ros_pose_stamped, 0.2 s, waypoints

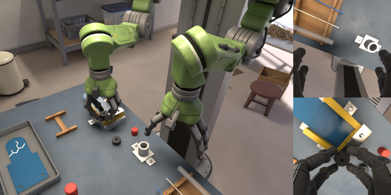R 393 -60 886, 0 0 -100, -53 85 0, 15, tips 19 -15 147, 18 16 146, -18 15 147, -18 -16 147. L 360 198 943, 0 0 -100, 23 -97 0, 126, tips 18 74 147, 18 -74 147, -18 -74 147, -18 74 147. Base. Camera 705 375 1377, -60 -50 -62, -67 74 5
right_pose: {position: {x: 0.3931, y: -0.0603, z: 0.8856}, orientation: {x: 0.278, y: -0.961, z: 0.000, w: 0.002}}
right_gripper: {position: 0.0154}
right_thumb: {thumb_x: 0.0187, thumb_y: -0.0155, thumb_z: 0.1467}
right_index: {index_x: 0.0184, index_y: 0.0159, index_z: 0.1462}
right_middle: {middle_x: -0.0184, middle_y: 0.0155, middle_z: 0.1466}
right_ring: {ring_x: -0.0184, ring_y: -0.0157, ring_z: 0.1466}
left_pose: {position: {x: 0.3599, y: 0.1984, z: 0.9428}, orientation: {x: 0.993, y: 0.115, z: -0.001, w: 0.000}}
left_gripper: {position: 0.1261}
left_thumb: {thumb_x: 0.0184, thumb_y: 0.0740, thumb_z: 0.1466}
left_index: {index_x: 0.0184, index_y: -0.0741, index_z: 0.1465}
left_middle: {middle_x: -0.0184, middle_y: -0.0741, middle_z: 0.1465}
left_ring: {ring_x: -0.0184, ring_y: 0.0741, ring_z: 0.1465}
base: {forward: 0.0000, left: 0.0000, turn_left: 0.000}

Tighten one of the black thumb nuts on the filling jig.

right_pose: {position: {x: 0.3931, y: -0.0600, z: 0.8861}, orientation: {x: 0.505, y: -0.863, z: 0.000, w: 0.003}}
right_thumb: {thumb_x: 0.0186, thumb_y: -0.0152, thumb_z: 0.1467}
right_index: {index_x: 0.0184, index_y: 0.0163, index_z: 0.1461}
right_middle: {middle_x: -0.0184, middle_y: 0.0153, middle_z: 0.1466}
right_ring: {ring_x: -0.0184, ring_y: -0.0157, ring_z: 0.1465}
left_pose: {position: {x: 0.3599, y: 0.1984, z: 0.9429}, orientation: {x: 0.993, y: 0.115, z: -0.001, w: 0.000}}
